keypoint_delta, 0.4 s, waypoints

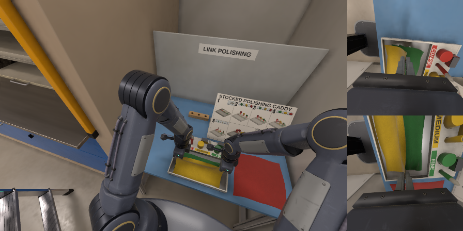R 241 695 294, 0 100 0, 31 0 95, 2. L 36 695 361, 0 100 0, 32 0 95, 3. Base. Camera 785, 0 73 69, 100 0 0

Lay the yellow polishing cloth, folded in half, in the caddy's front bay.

R507517522501500504498500495 L507518522501500505498500496 B500500500
